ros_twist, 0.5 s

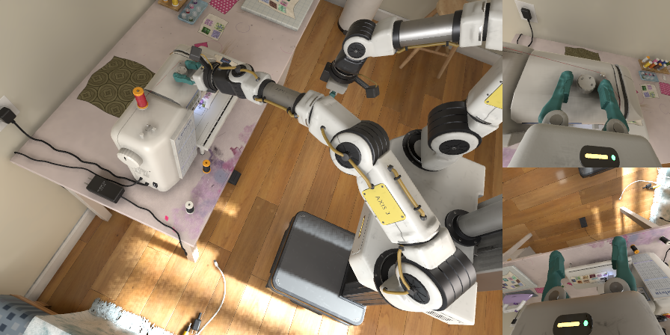R 355 -190 316, 0 0 -100, 0 100 0, 72. L 738 -98 299, 91 -10 -41, -11 -99 0, 38. Camera 413 401 950, 7 -44 -90, -91 -39 12

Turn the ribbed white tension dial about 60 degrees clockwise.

right_twist: {linear: {x: 0.000, y: 0.000, z: 0.000}, angular: {x: 0.00, y: 0.00, z: 0.00}}
right_gripper: {position: 0.072}
left_twist: {linear: {x: 0.000, y: 0.000, z: 0.000}, angular: {x: -0.01, y: -0.01, z: 0.02}}
left_gripper: {position: 0.020}
